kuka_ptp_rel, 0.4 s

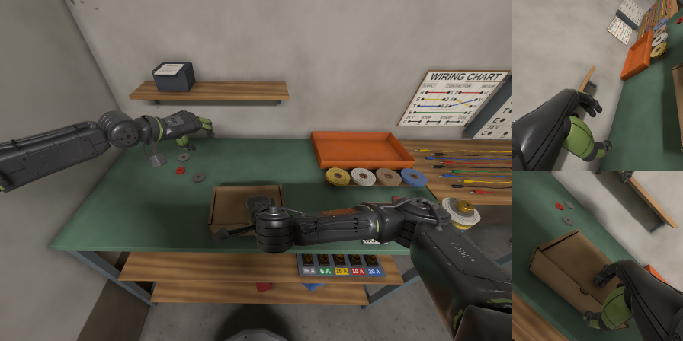R joints 62 26 -87 124 18 -94 84, 417 -15 86, 15 0 -99, 98 14 15, 51, tips 15 13 124, 23 79 126, 6 79 125, -10 40 66, -21 40 59. L joints 94 51 -97 95 89 -20 -16, 613 145 240, 49 -18 -85, -46 78 -43, 52, tips 15 -13 124, 24 -80 125, 6 -80 126, -10 -40 66, -21 -39 60. Torso joints 471. Base. Camera 105 -2 594, 72 -3 -69, -5 -100 0

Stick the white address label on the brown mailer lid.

R: PTP_REL {A1 7.39, A2 4.22, A3 4.77, A4 -4.95, A5 21.47, A6 9.94, A7 -16.92}
R: GRIP(52.0)
R: SET_index({index_x 0.0, index_y 1.0, index_z 0.0})
R: SET_middle({middle_x 0.0, middle_y 1.0, middle_z -0.4})
L: PTP_REL {A1 -2.08, A2 2.51, A3 4.06, A4 -0.56, A5 -21.32, A6 3.66, A7 23.64}
L: GRIP(51.7)
